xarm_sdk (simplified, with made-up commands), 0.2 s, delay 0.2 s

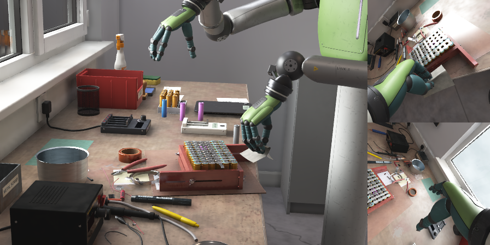R 653 -114 286, 0 0 -100, 100 0 0, 96, tips 15 -12 123, 21 106 124, 4 106 125, -13 107 122, -28 104 102. L 572 188 91, -18 9 -98, -91 37 20, 0, tips 15 -39 124, 21 -52 125, 4 -51 125, -13 -48 122, -28 -49 110. Camera 1429 1231 529, -50 -82 -27, -86 51 3
right.set_servo_cartesian([653.2, -113.7, 286.2, -180.0, 0.0, 90.0])
right.set_gripper_position(850)
right.move_thumb(14.9, -12.0, 123.1)
right.move_index(21.1, 105.6, 124.2)
right.move_middle(3.9, 106.3, 125.3)
right.move_ring(-12.6, 106.7, 121.6)
right.move_little(-28.2, 104.3, 102.2)
left.set_servo_cartesian([572.3, 188.3, 91.1, 168.3, 0.7, -112.5])
left.set_gripper_position(0)
left.move_thumb(15.3, -38.8, 123.9)
left.move_index(21.0, -52.3, 125.3)
left.move_middle(3.9, -51.4, 124.8)
left.move_ring(-12.6, -47.6, 122.1)
left.move_little(-28.0, -49.1, 109.5)

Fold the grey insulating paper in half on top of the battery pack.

right.set_servo_cartesian([653.2, -113.5, 286.3, -180.0, 0.0, 90.0])
left.set_servo_cartesian([561.8, 163.8, 62.2, 167.3, 0.2, -112.5])
left.move_thumb(16.1, -45.3, 121.8)
left.move_index(20.1, -47.3, 123.3)
left.move_middle(4.0, -49.6, 123.9)
left.move_ring(-12.5, -47.9, 121.9)
left.move_little(-27.9, -49.1, 109.5)
